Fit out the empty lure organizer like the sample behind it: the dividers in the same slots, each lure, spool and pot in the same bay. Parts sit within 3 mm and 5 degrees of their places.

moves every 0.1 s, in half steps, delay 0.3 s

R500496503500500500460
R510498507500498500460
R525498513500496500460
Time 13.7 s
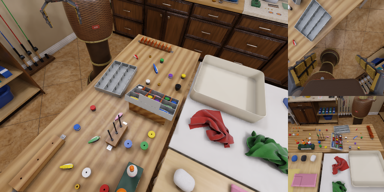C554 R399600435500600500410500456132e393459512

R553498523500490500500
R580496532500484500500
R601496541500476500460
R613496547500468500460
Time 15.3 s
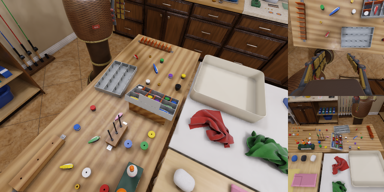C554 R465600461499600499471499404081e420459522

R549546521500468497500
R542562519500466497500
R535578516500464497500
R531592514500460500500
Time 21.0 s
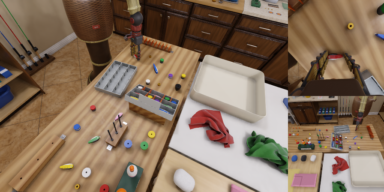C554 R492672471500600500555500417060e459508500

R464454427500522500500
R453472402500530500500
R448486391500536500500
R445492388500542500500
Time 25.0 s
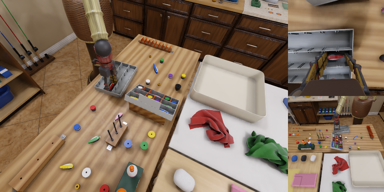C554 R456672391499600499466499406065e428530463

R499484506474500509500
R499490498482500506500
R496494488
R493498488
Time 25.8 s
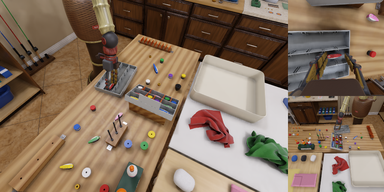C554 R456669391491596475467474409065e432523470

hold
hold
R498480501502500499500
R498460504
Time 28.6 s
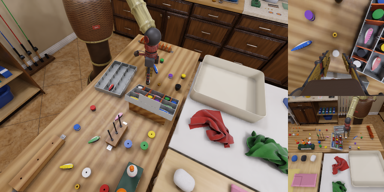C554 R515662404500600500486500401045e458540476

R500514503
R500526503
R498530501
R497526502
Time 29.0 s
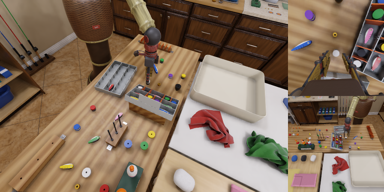C554 R515662404500600500486500401045e458540476

R495518504
R495506504
hold
R497496502
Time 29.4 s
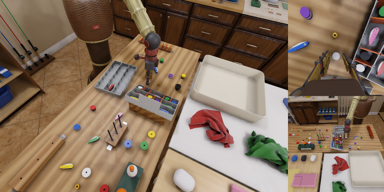C554 R515669404500600500486500401045e458546475

hold
R497498502500498500478
hold
hold
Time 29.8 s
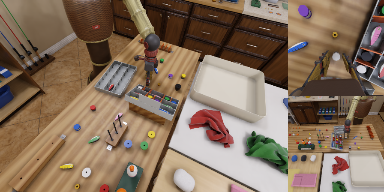C554 R515670404500600500486500401045e458546475

hold
R497496502
hold
hold
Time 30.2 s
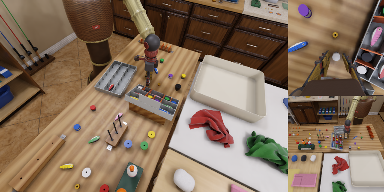C554 R515670404500600500487500401045e458547475

hold
hold
hold
R497494502500500500495
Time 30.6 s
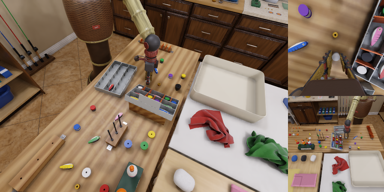C554 R515671404500600500487500401027e458547475

hold
hold
hold
R496496501
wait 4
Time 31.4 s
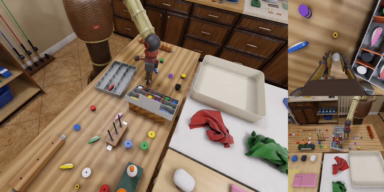C554 R515670404499600500487500401027e458547475

hold
R496494505
hold
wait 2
R497478502
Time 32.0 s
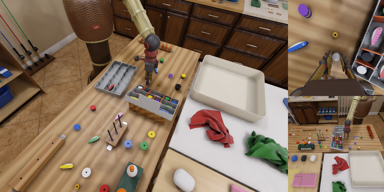C554 R515671404499600500487500401027e458547475

R496460501
R493438500499502498500
R488428501
R477424500500504500500
R465430497
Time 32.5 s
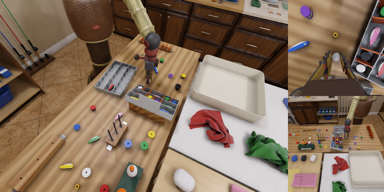C554 R515667404500600500487500401027e458544476

R450444493501504502500
R437454490500504500500
R423470488502506499500
R413480488502506499500
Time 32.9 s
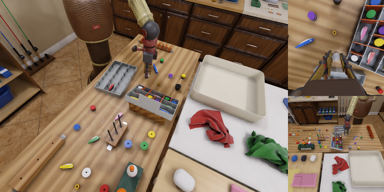C554 R513655404500600499485499401027e455530476

R396488486501508502500
R381494482500510503500
R371494479500512500500
R367496480500512500500
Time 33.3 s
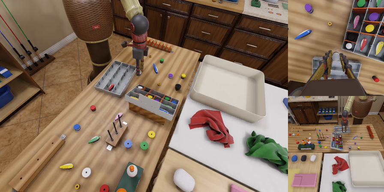C554 R500648402501600500481500402027e447520475

R367496480500510500500
R370500481501510502500
R378506482501508502500
R392518484500508503500
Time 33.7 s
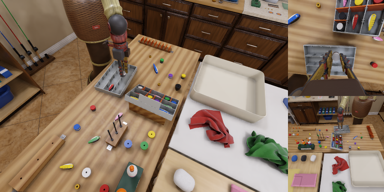C554 R473647397501600500473500404027e434513472

R416538488
R441550492498504501500
R468548497
R487534500
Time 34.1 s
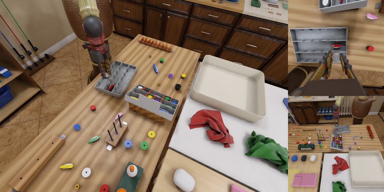C554 R448649393501600500468501405027e422511468

R497516502
hold
hold
hold
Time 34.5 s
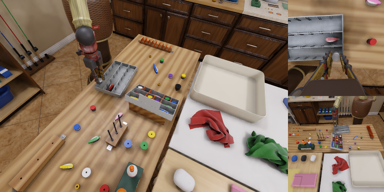C554 R440659391500600500466500406027e418517465

hold
hold
hold
R501498502
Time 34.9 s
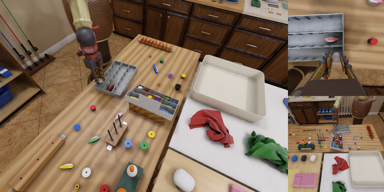C554 R440660392500600500466500406027e418517465

hold
R502498503
hold
R500496503
hold
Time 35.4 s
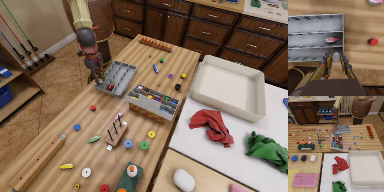C554 R440660391500600500466500406027e418517465

R498504501
R500518503
R501534504
R500540503
R500534503
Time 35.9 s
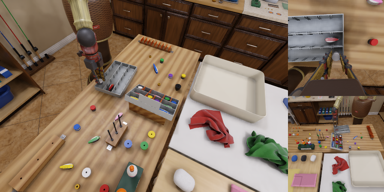C554 R440660391500600500466500406027e418518465

R498522504
R500508503500500500510
R498500501500500500505
hold
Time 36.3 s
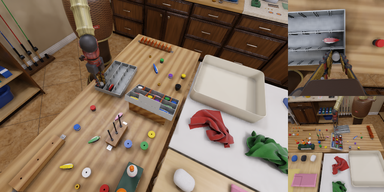C554 R440667391500600500466500406027e419524463

hold
hold
hold
hold
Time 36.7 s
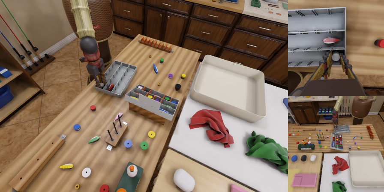C554 R440670392500600500466500406030e419525462

hold
R500496503496500501500
R501496504492500503500
R500494507486500505500
R500490507479500509500
R500486507474500509500
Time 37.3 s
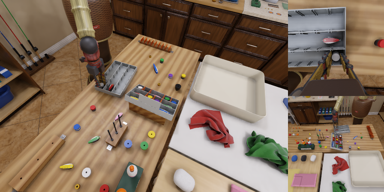C554 R440670392500600500466500406031e419525463

R502486509473500511500
R502488509473500511500
R500490507474500509500e523498523
R501490502479500506500e517504512
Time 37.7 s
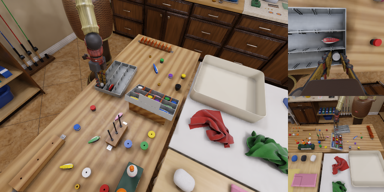C554 R440669392495599486466485407032e422520467

R497492492488500504500e508508501
R493496488e501512492
R493498490e500516487
R494498495e498510491
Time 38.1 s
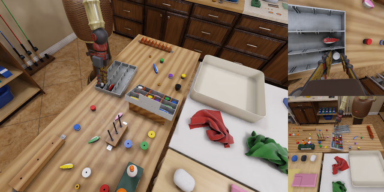C554 R441667393489595469468468411032e425517472

Re500510493
hold
hold
hold
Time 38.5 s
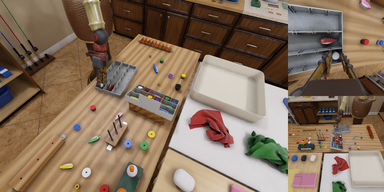C554 R440667391488594468468466412032e425517471

hold
hold
R497496502
hold
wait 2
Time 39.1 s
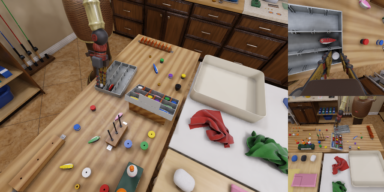C554 R440667391488594468468466412032e425517471

hold
R497498500
hold
R497496500
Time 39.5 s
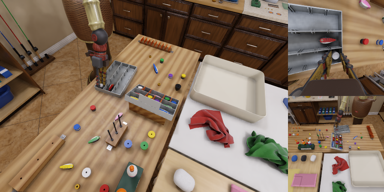C554 R440667391488594468468466412032e425517471

hold
hold
hold
R500480503
